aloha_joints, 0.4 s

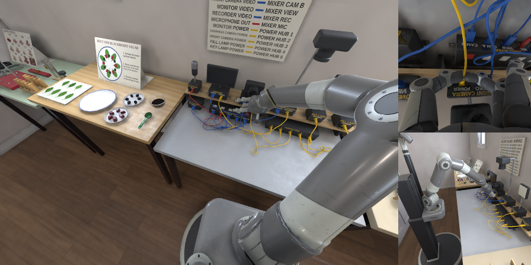R joints 35 29 45 110 -60 20 -48, 724 40 112, 60 10 -80, -4 100 9, 0, tips 0 -14 157, 30 105 172, 0 9 158, -30 105 171. Torso joints 659. Base. Head 16 52. Camera 12 177 701, 59 17 -79, 28 -96 0
[0.615, 0.501, 0.786, 1.926, -1.042, 0.345, -0.831, 0.00, 0.000, -0.014, 0.157, 0.030, 0.105, 0.172, 0.000, 0.009, 0.158, -0.030, 0.105, 0.171, 0.659, 0.000, 0.000, 0.000, 0.281, 0.906]

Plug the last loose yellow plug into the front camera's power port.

[0.621, 0.519, 0.801, 1.896, -1.035, 0.368, -0.866, 0.00, 0.000, 0.007, 0.143, 0.030, 0.108, 0.170, 0.000, -0.021, 0.136, -0.030, 0.097, 0.175, 0.659, 0.000, 0.000, 0.000, 0.282, 0.906]
